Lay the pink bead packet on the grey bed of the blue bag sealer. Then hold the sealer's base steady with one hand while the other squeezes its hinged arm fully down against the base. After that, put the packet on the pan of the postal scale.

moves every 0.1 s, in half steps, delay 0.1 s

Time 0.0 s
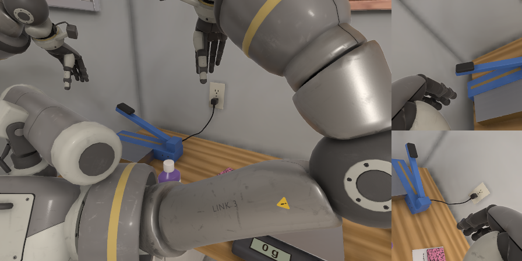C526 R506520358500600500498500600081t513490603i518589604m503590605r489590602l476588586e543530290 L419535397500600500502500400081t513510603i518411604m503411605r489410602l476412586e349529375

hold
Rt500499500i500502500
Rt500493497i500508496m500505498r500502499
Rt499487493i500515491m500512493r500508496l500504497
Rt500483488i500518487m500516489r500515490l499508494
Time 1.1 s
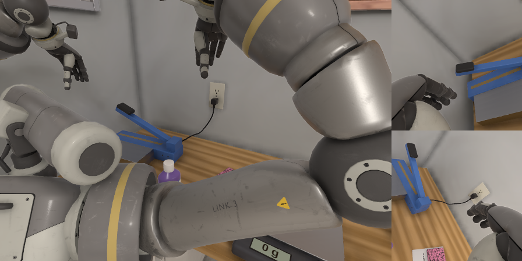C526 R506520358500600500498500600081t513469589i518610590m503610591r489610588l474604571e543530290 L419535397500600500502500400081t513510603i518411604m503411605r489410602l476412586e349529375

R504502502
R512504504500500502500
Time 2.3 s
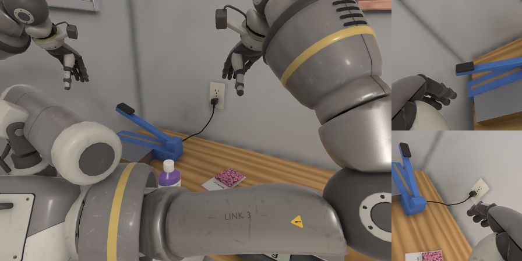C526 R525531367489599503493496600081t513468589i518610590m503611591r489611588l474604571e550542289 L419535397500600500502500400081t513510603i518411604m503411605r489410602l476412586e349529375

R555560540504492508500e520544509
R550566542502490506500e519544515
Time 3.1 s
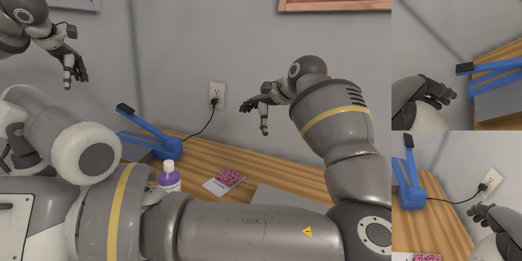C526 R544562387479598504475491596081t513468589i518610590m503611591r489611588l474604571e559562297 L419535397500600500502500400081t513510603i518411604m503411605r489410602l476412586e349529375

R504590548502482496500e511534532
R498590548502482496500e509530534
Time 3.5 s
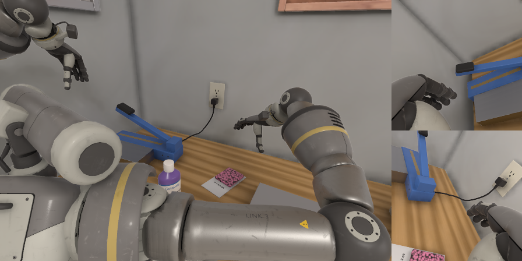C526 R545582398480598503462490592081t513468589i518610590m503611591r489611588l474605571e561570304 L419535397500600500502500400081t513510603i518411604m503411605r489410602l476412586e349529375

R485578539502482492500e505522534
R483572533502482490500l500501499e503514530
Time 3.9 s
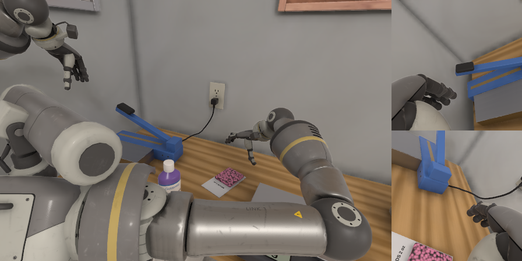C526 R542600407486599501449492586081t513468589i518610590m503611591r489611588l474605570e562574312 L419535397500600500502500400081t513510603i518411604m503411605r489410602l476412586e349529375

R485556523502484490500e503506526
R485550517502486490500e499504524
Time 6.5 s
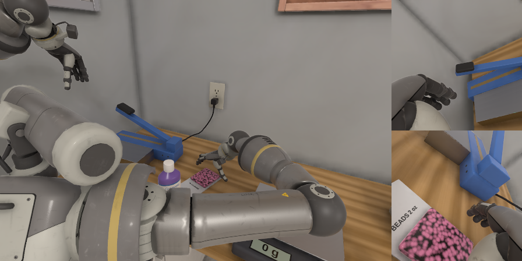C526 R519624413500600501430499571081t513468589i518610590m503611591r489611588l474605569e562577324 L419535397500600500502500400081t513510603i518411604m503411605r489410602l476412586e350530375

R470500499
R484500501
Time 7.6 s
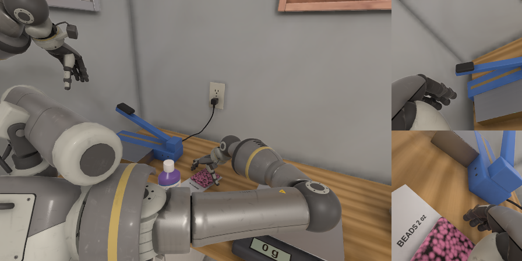C526 R514629413500600501429499570081t513476595i518601597m503603598r489603595l476598577e562578327 L419535397500600500502500400081t513510603i518411604m503411605r489410602l476412586e350530375

R500514500t500505502i500496502m500495503r500496502l500497503
R500512500t500504502i500498501m500498501
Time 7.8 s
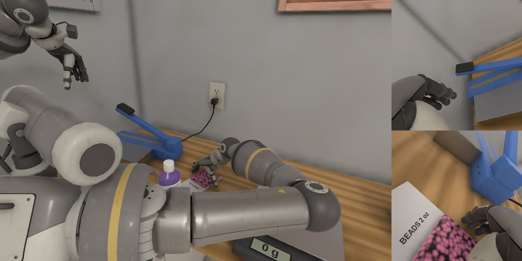C526 R514631413500600501429499570081t513481599i518598599m503599600r489597598l476595581e562578327 L419535397500600500502500400081t513510603i518411604m503411605r489410602l476412586e350530375

R500510500t500513504i500489504m500492503
Rt501530506i500481505m500487503
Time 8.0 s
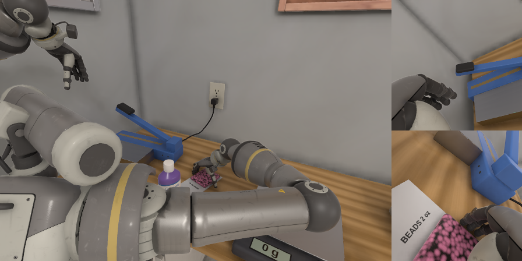C526 R513632413499600502429498570081t513483600i518595600m503598601r489596599l476594582e562578327 L419535396500600500502500400081t513510603i518411604m503411605r489410602l476412586e350530375

Rt503544504i499474505m500483503
Rt502538504i499480504m500484503r500492503l500496503
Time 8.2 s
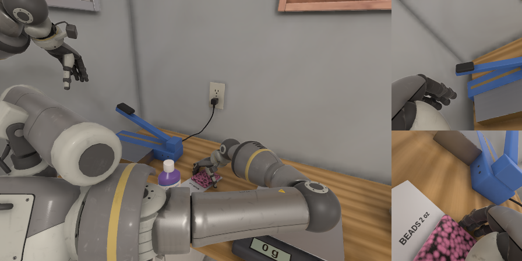C526 R513631413499600502429498570081t513486601i518589603m503596602r489596599l476593582e562578327 L419535396500600500502500400081t513510603i518411604m503411605r489410602l476412586e350530375

R500512500t501531502i500484504m500489503r500489503l500491506
R500504500t500523503i500487503m500492502r500487502l500490506
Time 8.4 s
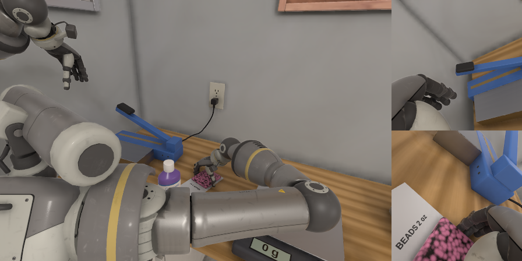C526 R514631413500600502429499570078t513493603i517583605m503585604r489594600l476592583e562578327 L419535396500600500502500400081t513510603i518411604m503411605r489410602l476412586e349530375

R500496500t500512502i500492502m500495501r500491501l500492504
R500496500t500500501i500498501m500498501
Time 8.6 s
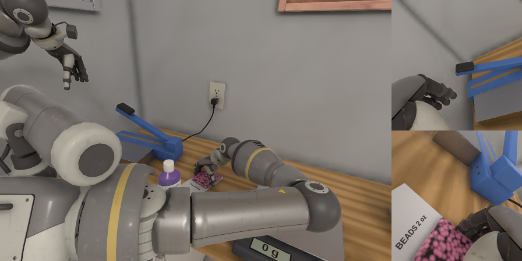C526 R514630413500600502429499570075t513496604i517583606m503584605r490585602l476585587e562578327 L419535397500600500502500400081t513510603i518411604m503411605r489410602l476412586e349530376

Rr500498501
Rt500502500i500497500r500499500
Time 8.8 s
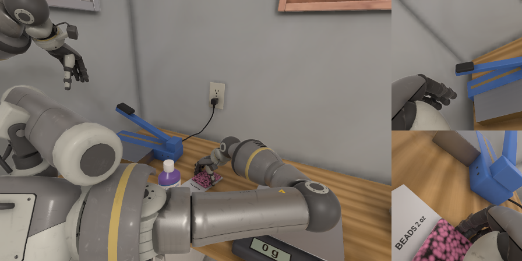C526 R514630413500600501429499570076t513495604i517583606m503583605r489582602l476581589e562578327 L419535397500600500502500400081t513510603i518411604m503411605r489410602l476412586e350530375

Rm500501499r500501500l500499501
Rt500507502i500495500m500497500l500497502
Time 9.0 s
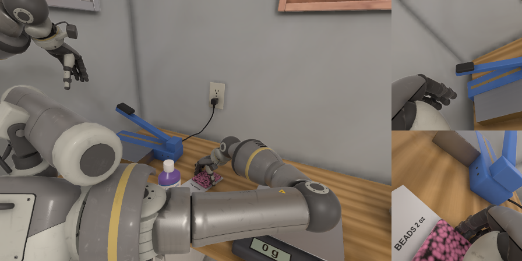C526 R514630413500600502429499570076t513493604i517582606m503582606r489582602l476581589e562578327 L419535397500600500502500400081t513510603i518411604m503411605r489410602l476412586e350530375

Ri500495500m500495500r500499500l501496502
Rt500507502l501496501
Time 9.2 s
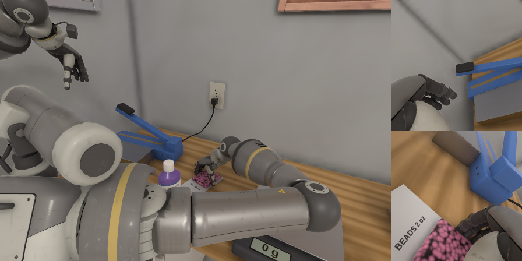C526 R514630413500600501429499570076t513494604i517582606m503582605r489583602l476580590e562578327 L419535397500600500502500400081t513510603i518411604m503411605r489410602l476412586e350530375

Rt500508502
R500498500r500499500
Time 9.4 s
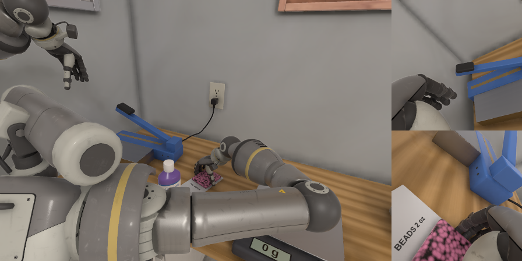C526 R514630413500600501429499570075t513493604i517581606m503581605r489582602l477577591e562578327 L419535397500600500502500400081t513510603i518411604m503411605r489410602l476412586e350530375

R500484500t500507502
R500466500
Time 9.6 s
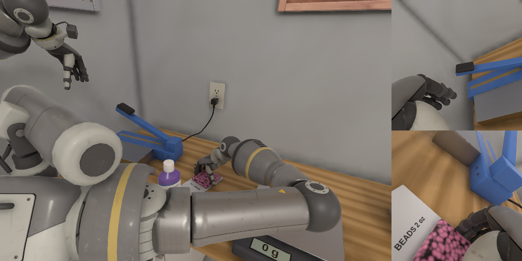C526 R514629413500600501429499570074t513494605i517581605m503581605r489582602l478573592e562578327 L419535397500600500502500400081t513510603i518411604m503411605r489410602l476412586e350530375

R500440500500502500500
R498418500500506500500
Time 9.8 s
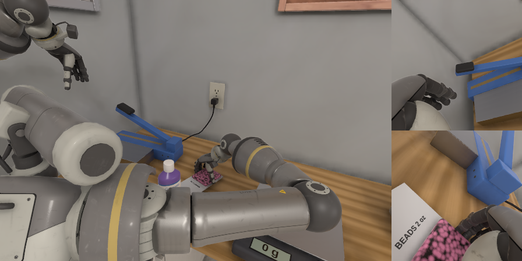C526 R514626413500600501429499570074t513494605i517581605m503581605r489582602l478573592e562578326 L419535397500600500502500400081t513510603i518411604m503410605r489410602l476412586e350530375

R498402502500514500500
R494396502500522500500
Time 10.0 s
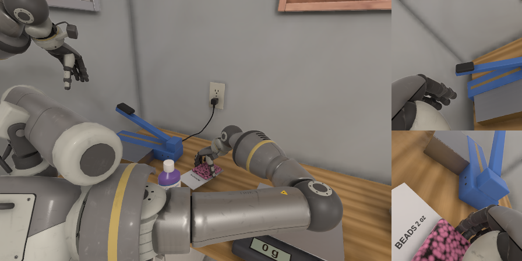C526 R514617413500600502430499571074t513494605i517581605m503581605r489581602l478573592e562577326 L419535397500600500502500400081t513510603i518411604m503411605r489410602l476412586e350530375

R484394505498528500500
R472398511498530500500
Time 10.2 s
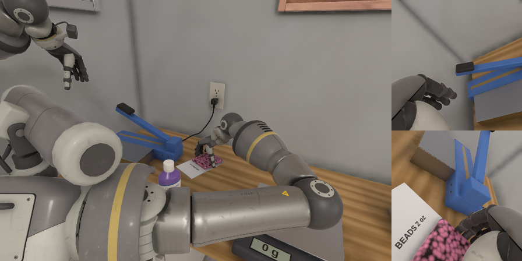C526 R513606413500600502436499577074t513494605i517581605m503581605r489581602l478573592e562576327 L419535397500600500502500400081t513510603i518411604m503411605r489410602l476412586e350530375

R453408518500530500500e490474558
R437420526500530500500e483468569
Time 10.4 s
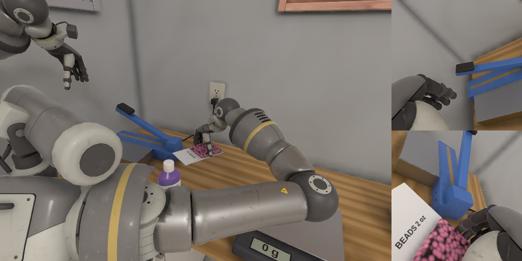C526 R510594414500600501445499584074t513494605i517581605m503581605r489581602l478573592e561574331 L419535397500600500502500400081t513510603i518411604m503411605r489410602l476412586e350530375

R421436531500532500500e473464585
R409458535500532500500e465464591
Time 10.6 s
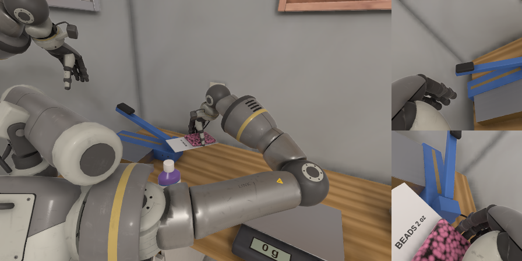C526 R503585417500600501455499589074t513494605i517581605m503581605r489581602l478573592e559570339 L419535397500600500502500400081t513510603i518411604m503411605r489410602l476412586e350530375

R403476536500530500500e455460592
R401488538500530500500e444472598
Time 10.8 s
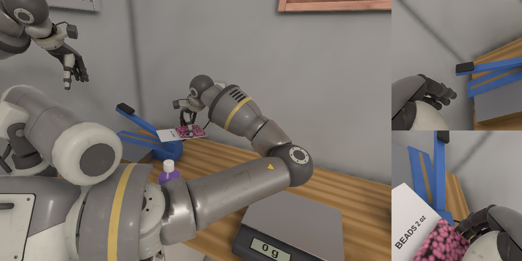C526 R493580421500600501467499594074t513494605i517581605m503581605r489581602l478574592e555566349 L419535397500600500502500400081t513510603i518411604m503411605r489410602l476412586e350530375

R398496540500532500500e432484604
R397502538500532500500e422478597
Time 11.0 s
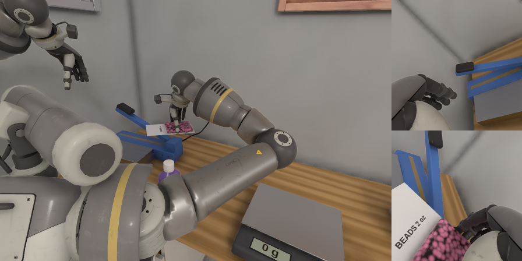C526 R485579424501600501475499597074t513494605i517581605m503581605r489581602l478574592e549563359 L419535397500600500502500400081t513510603i518411604m503411605r489410602l476412586e350530375

R399502538502530500500e415472587
R399500538502530500500e409472579
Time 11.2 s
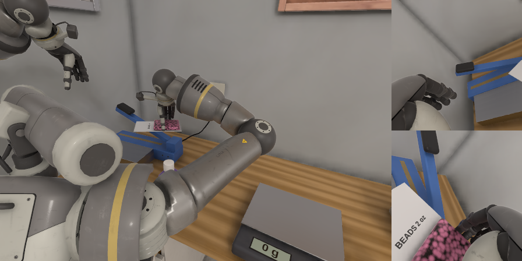C526 R471579429501600501490499599074t513494605i517581605m503581605r489581602l478574592e540561370 L419535397500600500502500400081t513510603i518411604m503411605r489410602l476412586e350530375

R399508538500532500500e401476572
R401520538500532500500e398484564
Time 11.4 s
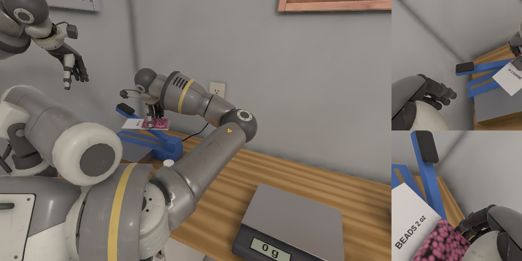C526 R460579433501600501501499600074t513494605i517581605m503581605r489581602l478574592e530557379 L419535397500600500502500400081t513510603i518411604m503411605r489410602l476412586e350530375

R407538535500530500500e402496554
R417554531500530500500e404506546
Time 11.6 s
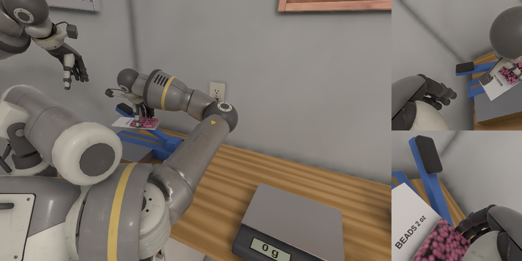C526 R449581438501600501513499599074t513494605i517581605m503581605r489581602l478574592e518555387 L419535397500600500502500400081t513510603i518411604m503411605r489410602l476412586e350529375

R433574528502530500500e421514535
R447588520502526500500e437526528
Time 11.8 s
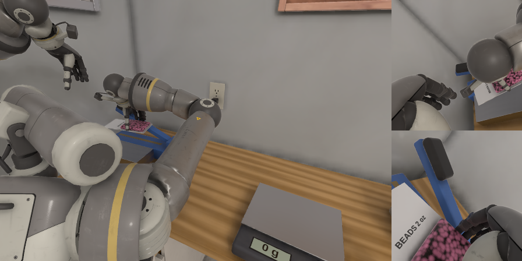C526 R439586441501600500525499597074t513494605i517581605m503581605r489581602l478574592e508556392 L419535397500600500502500400081t513510603i518411604m503411605r489410602l476412586e350530375

R468596511500520500500e457540520
R482594507500514502500e475546515
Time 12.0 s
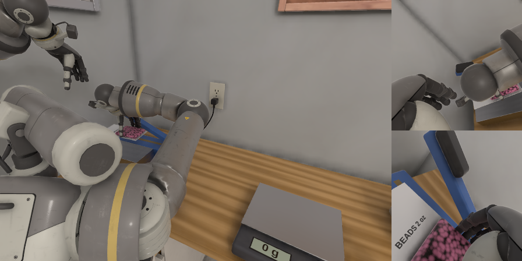C526 R433596443501600501535499594074t513494605i517581605m503581605r489581602l478574592e500558395 L419535397500600500502500400081t513510603i518411604m503411605r489410602l476412586e350530375

R492574504e490538510
R498554500e500526504
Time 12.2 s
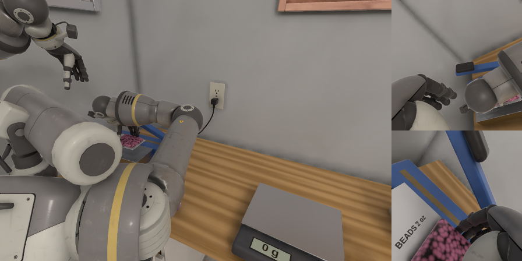C526 R431607444501600501540499592074t513494605i517581605m503581605r489581602l478574592e497564397 L419535397500600500502500400081t513510603i518411604m503411605r489410602l476412586e350530375

R500534500
R500520498
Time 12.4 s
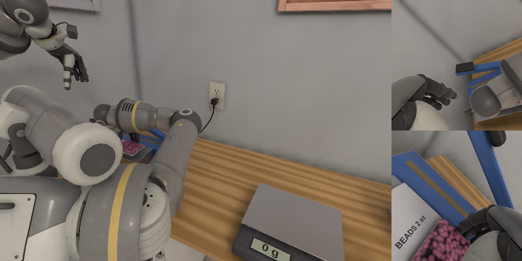C526 R431613444501600501540499591074t513494605i517581605m503581605r489581602l478574592e497567397 L419535397500600500502500400081t513510603i518411604m503411605r489410602l476412586e350530375

hold
hold
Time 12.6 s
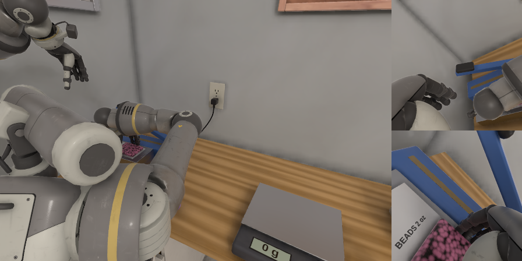C526 R430615444501600501540499592074t513494605i517580605m503581605r489581602l478574592e497568397 L419535397500600500502500400081t513510603i518411604m503411605r489410602l476412586e350529375

R502500500
hold
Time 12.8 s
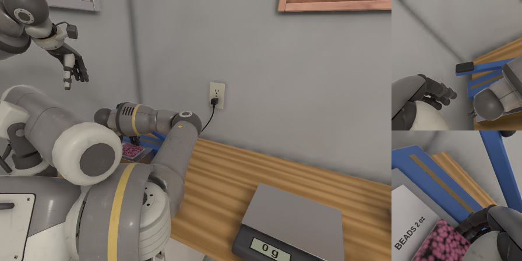C526 R430616444501600501540499592074t513494605i517580605m503581605r489581602l478574592e497568397 L419535397500600500502500400081t513510603i518411604m503411605r489410602l476412586e350530375

hold
hold
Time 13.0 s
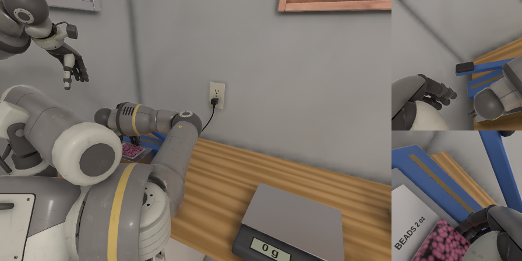C526 R431616444501600501540499592074t513494605i517580605m503581605r489581602l478575592e497568397 L419535397500600500502500400081t513510603i518411604m503411605r489410602l476412586e350530375

Rt499503501i500498500m500498500l500501500
Rt500499500i500501500m500499500l500501500
Rm500501500r500501500
Ri500501500
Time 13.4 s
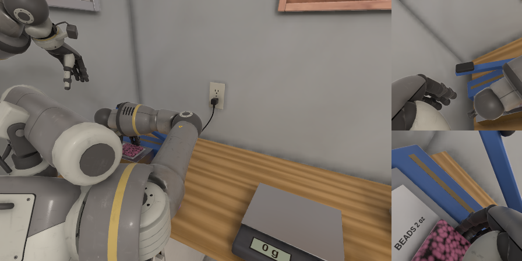C526 R431616444501600501540499592075t513493604i517581605m503581605r489581602l477575592e497568397 L419535397500600500502500400081t513510603i518411604m503411605r489410602l476412586e350530375

Rt500499500i500501500m500502500r500502500l500501500
Ri500502500m500502500r500502500l500502499
Rt500496498i500505500m500506500r500506500l500505498
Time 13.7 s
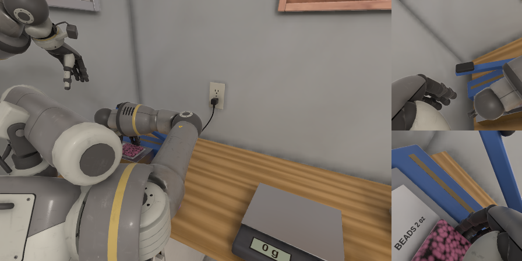C526 R431616444501600501540499592078t513492604i517582605m503582605r489583602l477576591e497568397 L419535397500600500502500400081t513510603i518411604m503411605r489410602l476412586e350530375

Rt500496498i500506499m500507500r500506500l500508497
Rr500505500l499509496
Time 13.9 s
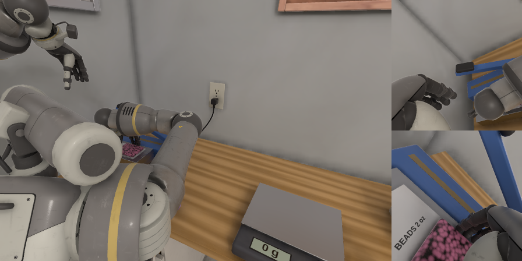C526 R431616444501600501540499592081t513491603i518586605m503586606r489587602l477579590e497568397 L419535397500600500502500400081t513510603i518411604m503411605r489410602l476412586e350530375

Rt500499500l499507496
Rt500501501
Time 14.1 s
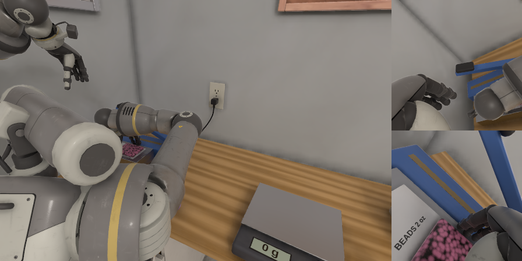C526 R431616444501600501540499592081t513488602i518589604m503589605r489590602l477584588e497568397 L419535397500600500502500400081t513510603i518411604m503411605r489410602l476412586e350530375

Rl500503498
R500492500
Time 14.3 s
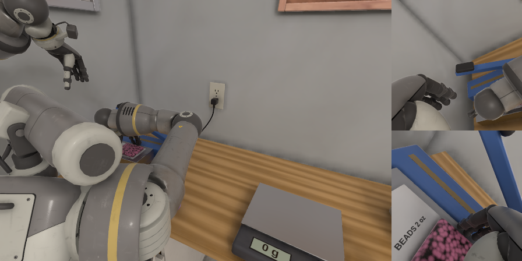C526 R431616444501600501540499592081t513489603i518589604m503590605r489590602l477585587e497568397 L419535397500600500502500400081t513510603i518411604m503411605r489410602l476412586e350530375

R500482500
R504466494 L502502508
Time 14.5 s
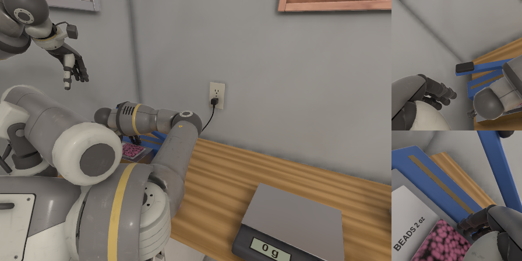C526 R431614444501600501540499592081t513490603i518589604m503590605r489590602l477585587e497568397 L419535397500600500502500400081t513510603i518411604m503411605r489410602l476412586e350530375

R512450488 L503508522
R527446475 L508516542500496500500
